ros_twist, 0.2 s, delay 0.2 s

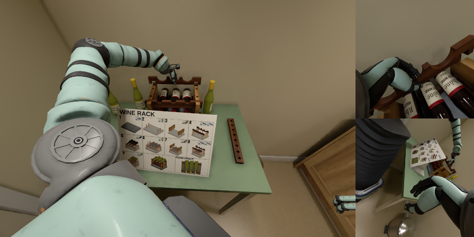R 417 -257 191, 0 1 -100, -12 99 1, 28, tips 13 19 104, 19 60 105, 5 59 106. L 570 535 218, 19 -23 -95, -77 -63 0, 9, tips 12 -28 104, 20 -49 105, 5 -50 105. Base. Head 42 46. Camera 66 54 639, 50 46 -73, 67 -75 -2

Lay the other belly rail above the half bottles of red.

right_twist: {linear: {x: 0.000, y: 0.000, z: 0.000}, angular: {x: 0.00, y: 0.00, z: 0.00}}
right_gripper: {position: 0.028}
right_thumb: {thumb_x: 0.000, thumb_y: 0.000, thumb_z: 0.000}
right_index: {index_x: 0.000, index_y: 0.000, index_z: 0.000}
right_middle: {middle_x: 0.000, middle_y: 0.000, middle_z: 0.000}
left_twist: {linear: {x: 0.003, y: -0.009, z: -0.052}, angular: {x: -0.02, y: 0.02, z: 0.02}}
left_gripper: {position: 0.000}
left_thumb: {thumb_x: 0.000, thumb_y: 0.000, thumb_z: 0.000}
left_index: {index_x: 0.000, index_y: 0.000, index_z: 0.000}
left_middle: {middle_x: 0.000, middle_y: 0.000, middle_z: 0.000}
cmd_vel: {linear: {x: 0.000, y: 0.000}, angular: {z: 0.00}}
head: {pan: 0.00, tilt: 0.00}
